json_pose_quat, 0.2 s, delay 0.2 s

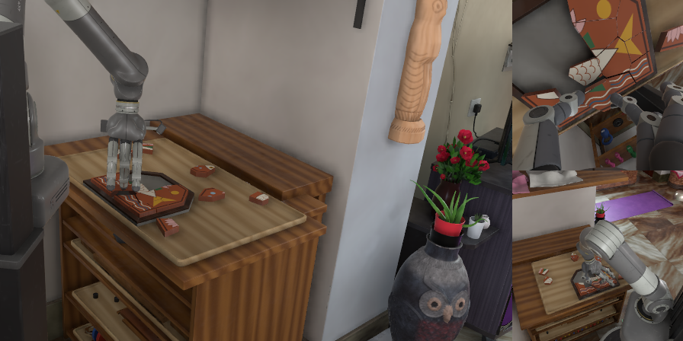R 384 -166 68, -22 -2 -97, -95 -21 22, 45, tips 0 -35 176, 30 110 167, 0 33 179, -30 110 167. Base. Camera -999 -486 706, 92 -2 -38, 3 -99 10
{"arm": {"position": [0.384, -0.166, 0.068], "rotation": [0.078, 0.773, -0.624, -0.080], "gripper": 0.045, "thumb": [0.000, -0.035, 0.176], "index": [0.030, 0.110, 0.167], "middle": [0.000, 0.033, 0.179], "ring": [-0.030, 0.110, 0.167]}, "base": [0.000, 0.000, 0.000]}

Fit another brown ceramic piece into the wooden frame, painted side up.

{"arm": {"position": [0.384, -0.167, 0.065], "rotation": [0.117, 0.768, -0.623, -0.091], "gripper": 0.030, "thumb": [0.000, -0.032, 0.175], "middle": [0.000, 0.027, 0.177]}}
